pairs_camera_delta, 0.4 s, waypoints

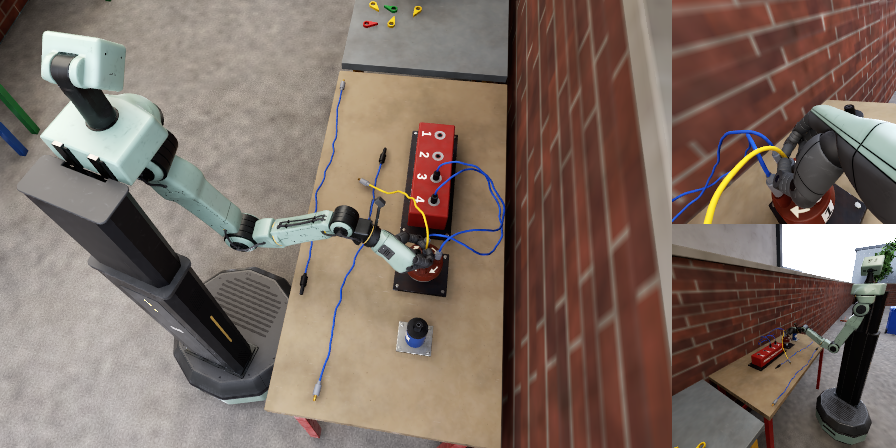R 263 74 1459, 81 -2 58, 37 79 -49, 0, tips 22 44 128, 25 64 130, 8 52 82, -13 49 73. Base. Camera 2345, -6 -48 -88

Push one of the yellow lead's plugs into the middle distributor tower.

position x=+2 y=+1 z=+0 rotation rx=-0.1 ry=+0.0 rz=+0.0 thumb thumb_x=+5 thumb_y=+31 thumb_z=-22 index index_x=+6 index_y=-28 index_z=-23 middle middle_x=+0 middle_y=+0 middle_z=-6 ring ring_x=+0 ring_y=+1 ring_z=-4 | base forward=+0 left=+0 turn_left=+0.0
